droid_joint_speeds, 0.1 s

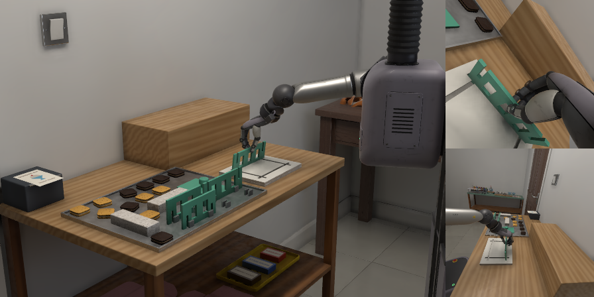R joints 132 102 35 105 -122 -46 38, 447 -436 866, 4 3 -100, 95 -31 3, 0, tips 13 34 104, 17 48 104, 3 46 102, -10 57 102. Torso joints 767. Base. Camera 143 1312 1421, 21 -93 -30, -98 -21 -1

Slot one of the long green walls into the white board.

[-0.02, -0.09, -0.03, -0.09, 0.18, 0.00, -0.07, 1.00, 0.000, 0.000, 0.000, 0.000, 0.000, 0.000, 0.000, 0.000, 0.000, 0.000, 0.000, 0.000, 0.000, 0.000, 0.000, 0.00]
